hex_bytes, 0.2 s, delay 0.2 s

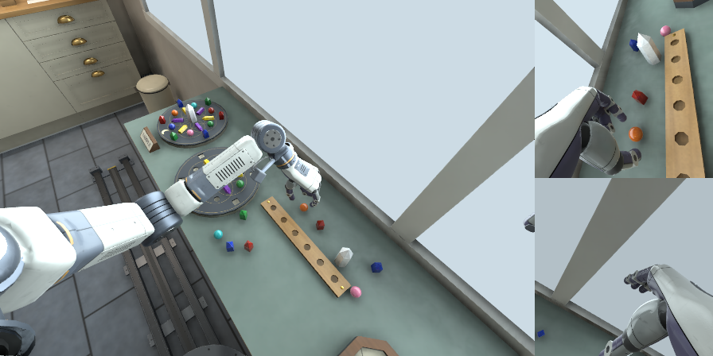R 339 237 155, 0 100 0, 81 0 59, 96, tips 15 -12 123, 21 106 124, 4 106 125, -13 107 122, -28 104 102. L 97 582 366, 4 100 -2, -91 5 40, 28, tips 15 -17 124, 15 -76 126, 6 -43 74, -10 -40 66, -21 -40 59. Camera 632, 0 79 61, 100 1 0

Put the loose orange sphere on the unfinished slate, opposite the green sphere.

800800800800800800000800800800800800800800800800800800800800800800800800800800800800B46800800800800800800800800800800800800800800800
